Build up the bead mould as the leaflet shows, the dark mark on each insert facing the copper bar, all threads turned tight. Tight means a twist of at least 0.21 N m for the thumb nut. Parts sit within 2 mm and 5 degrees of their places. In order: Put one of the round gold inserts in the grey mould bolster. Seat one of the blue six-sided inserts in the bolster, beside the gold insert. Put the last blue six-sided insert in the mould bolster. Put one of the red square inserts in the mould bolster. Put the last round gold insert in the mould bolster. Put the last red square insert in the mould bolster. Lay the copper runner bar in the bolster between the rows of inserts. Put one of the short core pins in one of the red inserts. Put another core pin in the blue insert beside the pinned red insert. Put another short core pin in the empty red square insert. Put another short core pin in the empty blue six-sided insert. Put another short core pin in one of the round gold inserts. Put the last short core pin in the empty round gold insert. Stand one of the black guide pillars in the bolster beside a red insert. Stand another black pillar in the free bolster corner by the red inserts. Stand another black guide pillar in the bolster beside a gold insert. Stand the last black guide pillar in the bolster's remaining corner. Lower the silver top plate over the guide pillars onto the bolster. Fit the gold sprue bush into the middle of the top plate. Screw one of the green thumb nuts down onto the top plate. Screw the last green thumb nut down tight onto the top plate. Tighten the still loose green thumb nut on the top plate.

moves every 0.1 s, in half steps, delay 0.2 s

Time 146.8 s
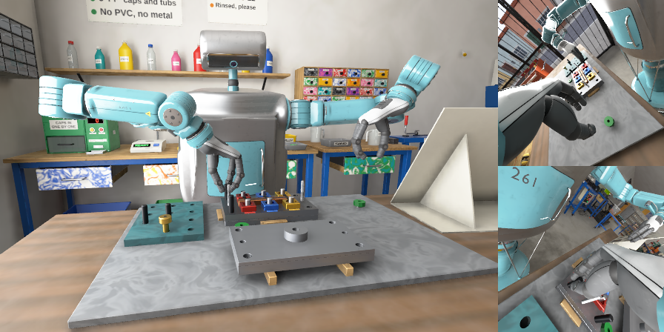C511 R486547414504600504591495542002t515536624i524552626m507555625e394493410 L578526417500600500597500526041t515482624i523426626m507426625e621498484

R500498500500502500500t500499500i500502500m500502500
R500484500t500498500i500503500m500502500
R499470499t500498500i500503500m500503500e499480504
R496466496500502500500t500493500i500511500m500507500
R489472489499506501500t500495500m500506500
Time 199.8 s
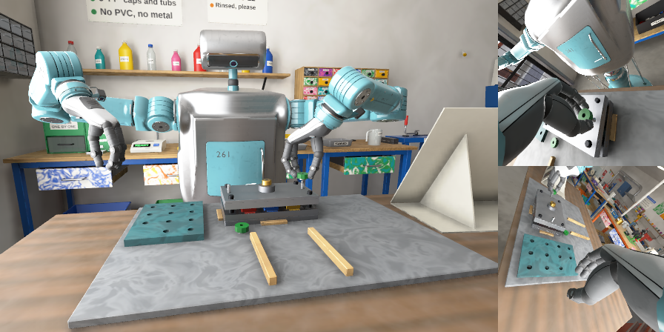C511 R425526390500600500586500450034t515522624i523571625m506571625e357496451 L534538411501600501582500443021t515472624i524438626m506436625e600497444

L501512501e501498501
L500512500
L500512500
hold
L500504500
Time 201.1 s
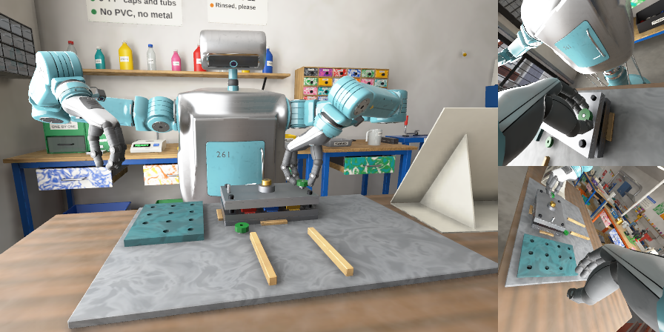C511 R425526390500600500586500450034t515522624i523571625m506571625e357496451 L534542411501600501583500444024t515474624i524436626m506434625e600497444

L475500500499500501500t500505500i500492500m500494500
L462500496t500504499i500492500
L456500502
L460500511t499495499
L470500524t500491499m501499500
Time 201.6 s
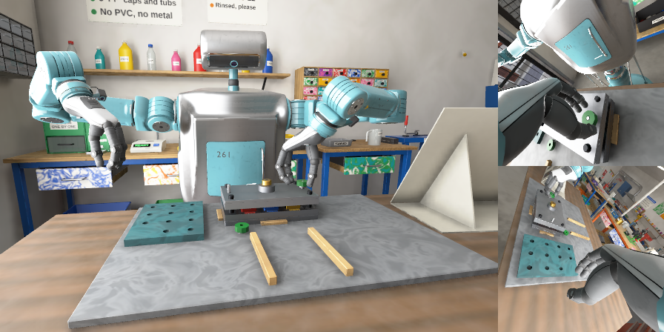C511 R425526390500600500586500450034t515522624i523571625m506571625e357496451 L529542411500600500582500443043t515487625i524429626m506429625e597498441

L485500533t503489499e507494507
L500500537t506489499e517492517
L517502534t508492500
L530502521t507497501
L533502507t502500501
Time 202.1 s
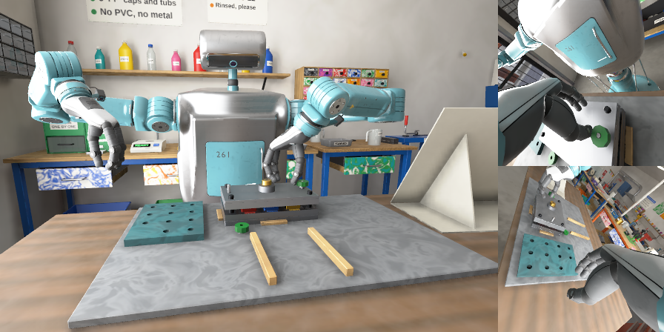C511 R425526390500600500586500450034t515522624i523571625m506571625e357496451 L524542417500600500582500442034t513476623i524427626m507427625e599497443

L531500491t500503501
L525500480t498504501
L514500469t497506501
L500502463t495507501
L483502466t493507500
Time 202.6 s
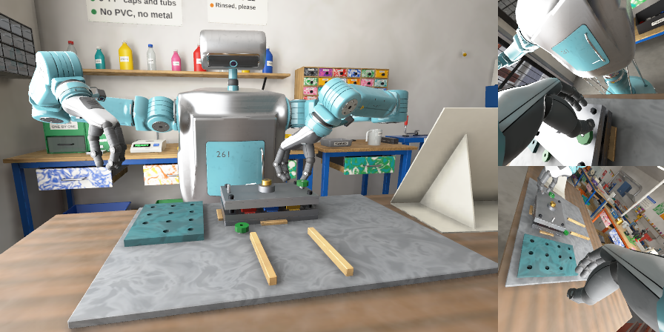C511 R425526390500600500586500450034t515522624i523571625m506571625e357496451 L532542417500600500582500443031t519474624i524427626m507427625e602498446

L470500473t489505500
L462500490t488498499
L462500507t491493499e486494486
L470500524t496491499e497492497
L483500531t501490499e507494507
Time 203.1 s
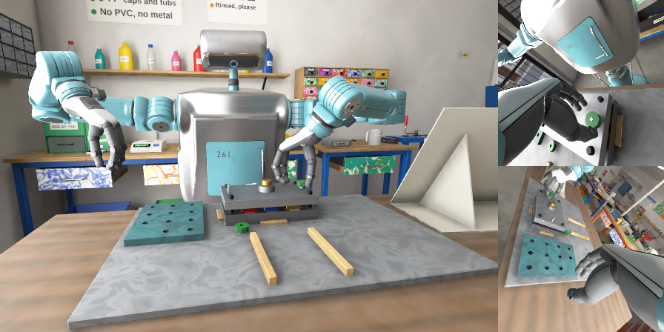C511 R425526389500600500586500450034t515522624i523571625m506571625e357496451 L527542411500600500582500443045t511487625i524427626m507427625e597498441

L499500535t504490500
L513500532t507492500
L527502521t508496500
L533502507t507500500
L531502491t504503501
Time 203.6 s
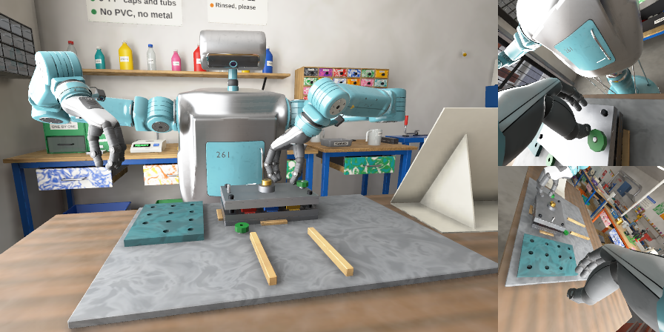C511 R425526390500600500586500450034t515522624i523571625m506571625e357496451 L526542418500600500582500443032t511475624i524427626m507427625e600497444

L527500479t502506501
L514500469t500507501
L500502463t497509501
L483502466t494509501
L469500475t490507501
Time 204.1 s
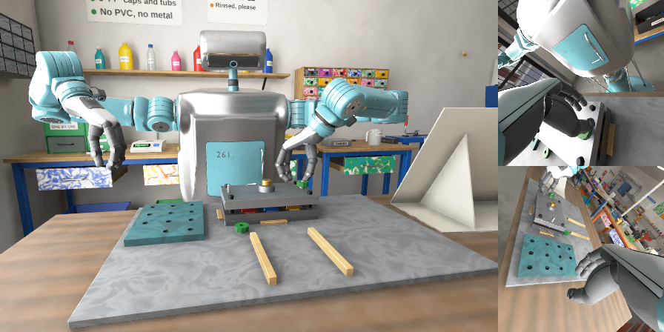C511 R425526390500600500586500450034t515522624i523571625m506571625e357496451 L532542415500600501582500443032t522474624i524427626m507427625e601498445

L462500490t488500500e479490482
L462500507t490494500e486490489
L470500524t495490499
L482500533t499489499
L499500535t504489499
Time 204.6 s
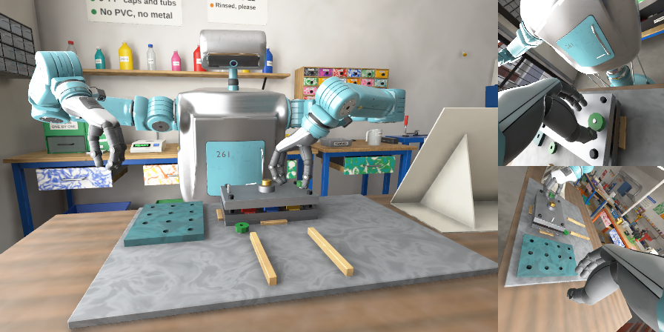C511 R425526390500600500586500450034t515522624i523571625m506571625e357495451 L525542412500600500582500443046t509488625i524427626m507427625e597497441

L513500532t507491500
L526502523t508495500
L534502508t508499501
L531500491t505502501
L525500477t503505501
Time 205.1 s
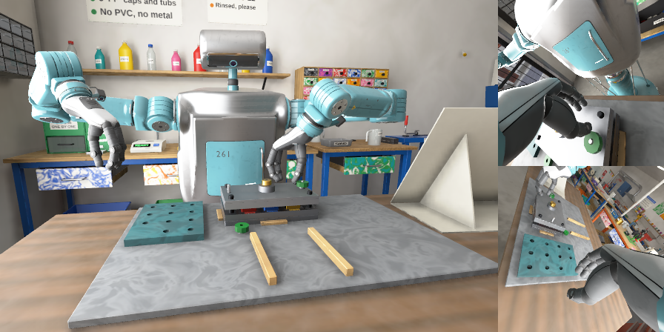C511 R425526390500600500586500450034t515522624i523571625m506571625e357495451 L528542419500600500582500443030t513473623i524427626m507427625e602498446

L513502470t500506501
L498502465t497508501
L484502468t494508501
L470502473t490507500e476492476
L460502489
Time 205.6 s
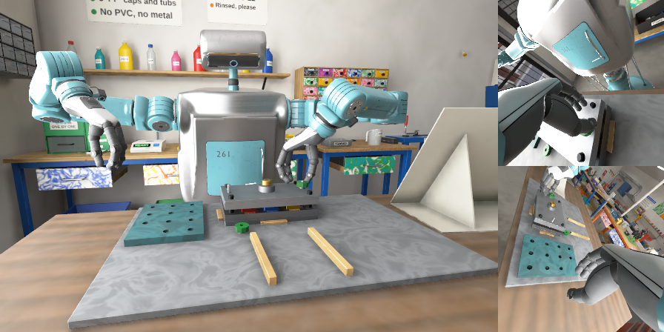C511 R425526390500600500586500450034t515522624i523571625m506571625e357495451 L532542414500600501582500443035t525477624i524427626m507427625e600498444

L460500506t488494499
L468498524t492489499
L480498534t498487499
L499500535t503488499
L514500531t506491500
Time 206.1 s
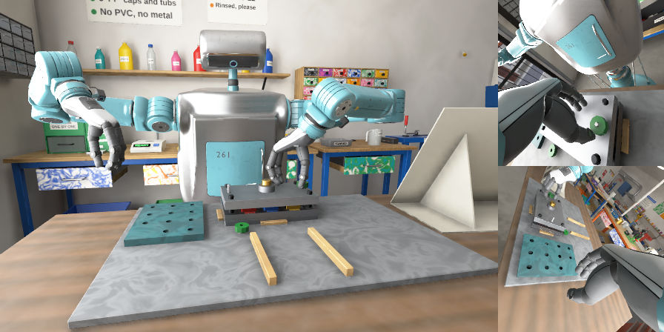C511 R425526390500600500586500450034t515522624i523571625m506571625e357496451 L524543414500600500582500443043t507485624i524427626m507427625e597497441

L526502523t507495500
L533502510t507500501
L531500491t505502501
L525500477t504505501
L513502470t501506501e493496493
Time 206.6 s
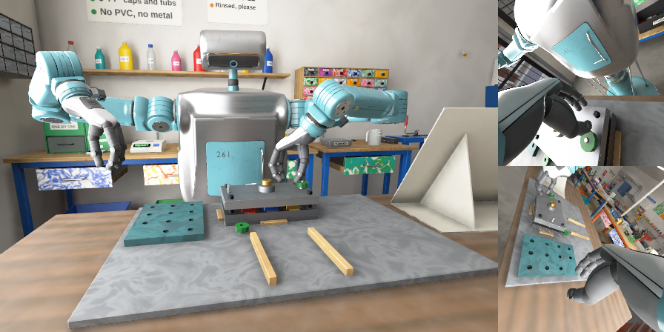C511 R425526390500600500586500450034t515522624i523571625m506571625e357496451 L529543419500600500582500443029t515472623i524427626m507427625e602498446

L498502465t498509501e484492484
L484502468t494510501
L470500473t490509501
L462500487
L459500504t487495500
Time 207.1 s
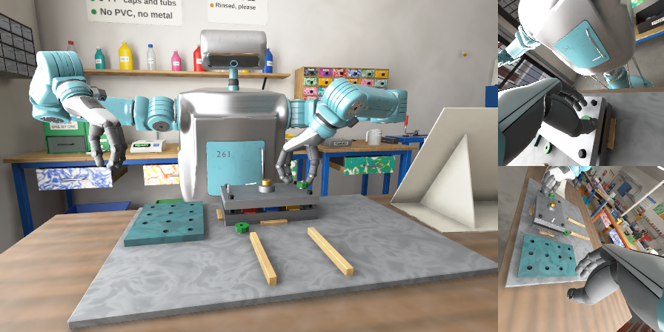C511 R425526390500600500586500450034t515522624i523571625m506571625e357496451 L531543412500600501582500443041t525483625i524427626m507427625e599497443

L468500524t492490499
L480500534t497487499
L499500535t502487499
L513500532t506490499
L526502523t508494500
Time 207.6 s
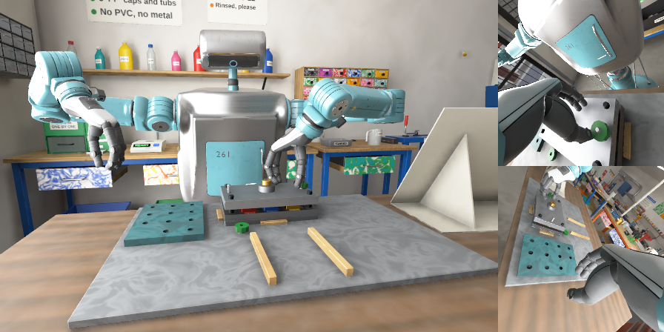C511 R425526390500600500586500450034t515522624i523571625m506571625e357496451 L524543415500600500582500442039t506482624i524427626m507427625e598498442

L533502510t508499501
L531500491t505502501
L527500479t504505501e506496506
L524500462t501506501e496494496
L521500453t498509501
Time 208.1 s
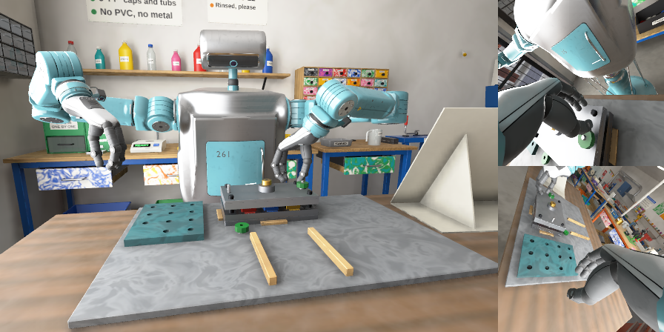C511 R425526390500600500586500450034t515522624i523571625m506571625e357496451 L531543418500600500582500443028t517471623i524427626m507427625e602498446

L513498465t495509501
Lt494507501
Lt497502500
Lt499499500
hold
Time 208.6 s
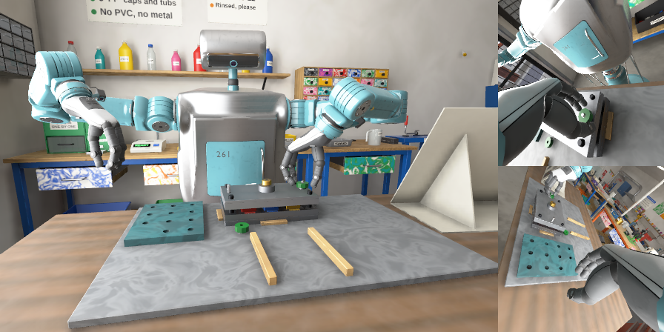C511 R425526390500600500586500450034t515522624i523571625m506571625e357496451 L534543411500600501582500443038t516481625i524427626m507427625e600498444

hold
L499482499t500501500i500499500m500499500
L497462497
L486452489499494501500
L472458477500486500500
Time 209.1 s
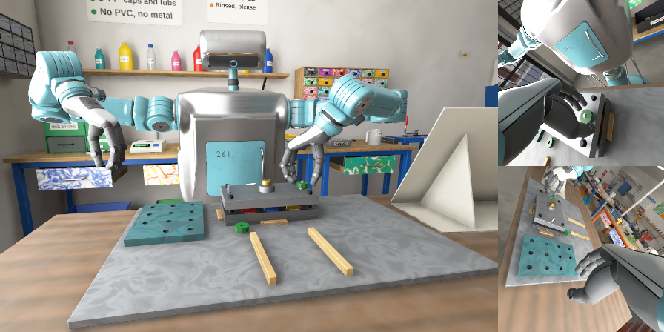C511 R425526390500600500586500450034t515522624i523571625m506571625e357496451 L534539410500600500582500443038t515480625i524427626m507427625e600496444

L446474455500476500500e463476469
L423490435500466500500
L411502422500458500500
L404512418500456500500
L404534418499456501500e426502455
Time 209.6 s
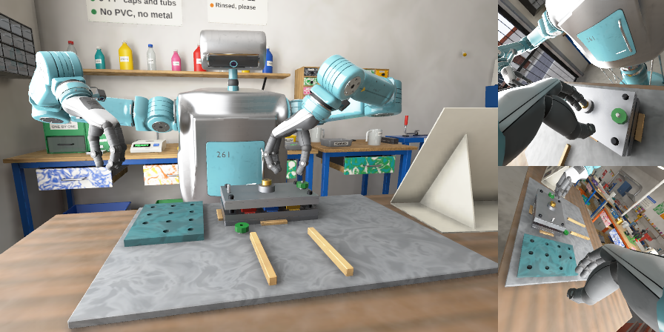C511 R425526390500600500586500450034t515522624i523571625m506571625e357496451 L519533398500600501593500464039t515480624i524426626m507426625e589492436

L408558422499458501500
L429576438497466500500
L450582456497476500500
L474576477
L491564492499494501500e493528496
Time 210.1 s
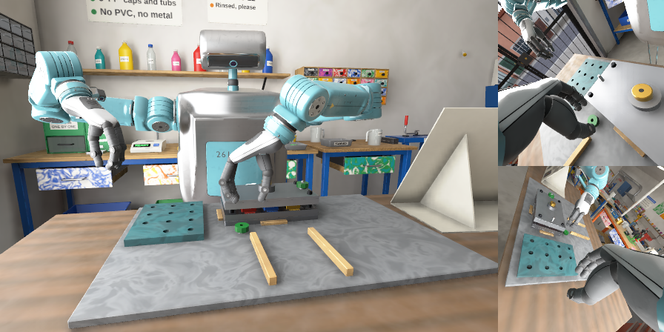C511 R425526390500600500586500450034t515522624i523571625m506571625e357496451 L498547381500600501600500495039t515480624i524426626m507426625e572497426

L499542499
L500524500
hold
hold
hold
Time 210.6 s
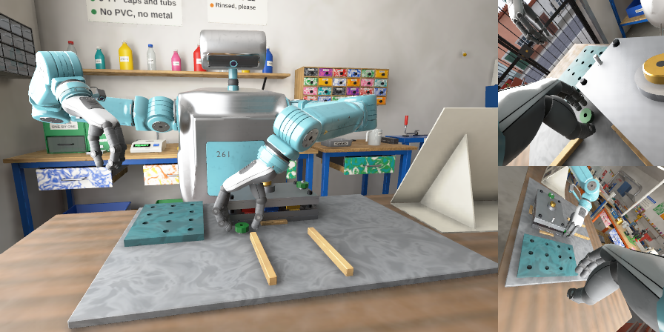C511 R425526390500600500586500450034t515522624i523571625m506571625e357496451 L497557380500600500600500498039t515480624i524426626m507426625e571502426

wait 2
L501502501t500494500i499507500m500505500
hold
L500502503i500507500m500505500
Lt500495500i500507499m500505500
Lt500496500i500507500m500505500
Lt500498500i500502500m500505500
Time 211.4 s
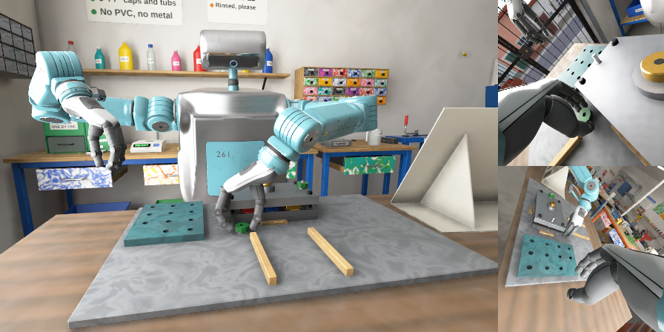C511 R425526390500600500586500450034t515522624i523571625m506571625e357496451 L497558380499600500600501498027t515475625i524434626m507432625e571502426

Li500502500m500501500
Lt501493498i499504498m500502499
Lt501487497i499506498m499504498
L500494500t501485496i499507498m499506498
L500478500i499507498
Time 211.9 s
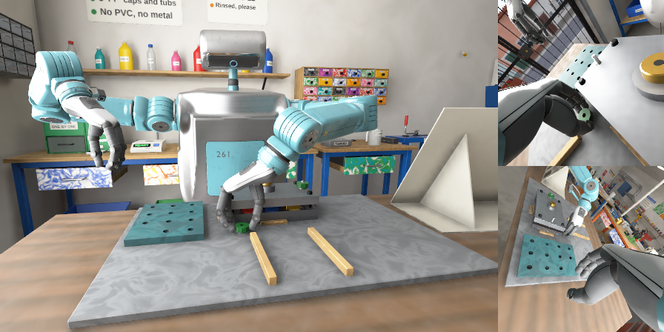C511 R425526390500600500586500450034t515522624i523571625m506571625e357496451 L497558380500600500600500498023t515474625i524436626m507435625e571502426

L500458500i499508498m500506498
L499434504500496500500
L496416510500492500500t502487497e507444507
L490408527500476500500e518426516
L485414544501460499500
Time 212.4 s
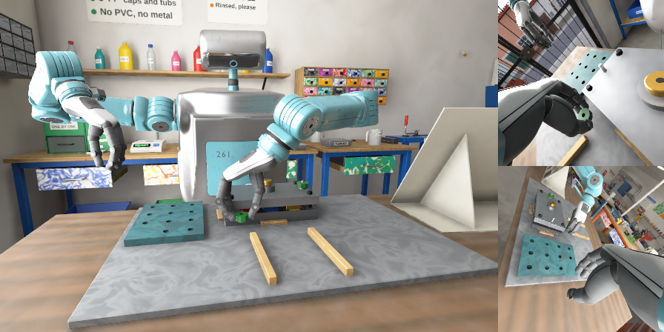C511 R425526390500600500586500450034t515522624i523571625m506571625e357496451 L497547381500600500600500500021t514472624i524437626m506435625e573494427

L478436559501444499500
L473460569500436500500
L472482571501436501500
L476500564501444501500e473402541
L485522544501460501500e469430528
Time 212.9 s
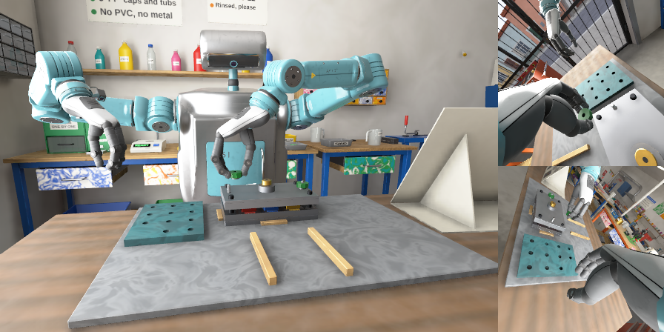C511 R425526390500600500586500450034t515522624i523571625m506571625e357496451 L492530394501600499591500542021t514472624i524437626m506435625e577470436

L492534525501476501500e472464511
L496530510
L497518503501496501500
hold
L500502500
